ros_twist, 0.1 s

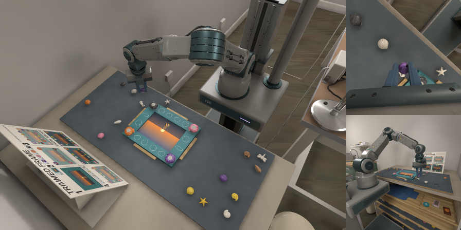R 344 -334 75, 1 0 -100, -70 72 -1, 20. Base. Camera 817 228 864, -45 -37 -82, -59 81 -4

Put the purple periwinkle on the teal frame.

twist: {linear: {x: 0.171, y: 0.112, z: 0.046}, angular: {x: 0.00, y: 0.00, z: 0.99}}
gripper: {position: 0.000}
cmd_vel: {linear: {x: 0.000, y: 0.000}, angular: {z: 0.00}}
